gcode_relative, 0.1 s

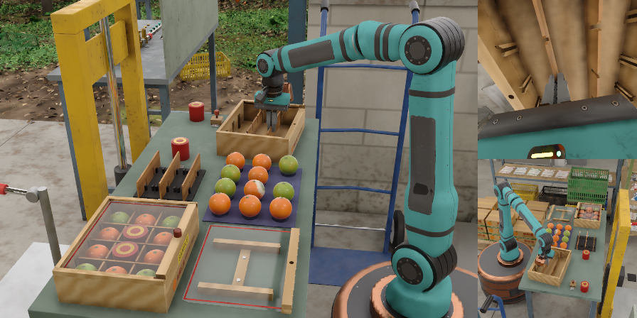R 567 -324 850, 0 1 -100, 100 -1 0, 3. Base. Camera 225 1265 1570, 25 -85 -46, -96 -27 -2

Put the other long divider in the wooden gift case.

G91 G1 X0.2 Y0.6 Z-0.7 A-0.4 B0.2 C0.0 S20.3
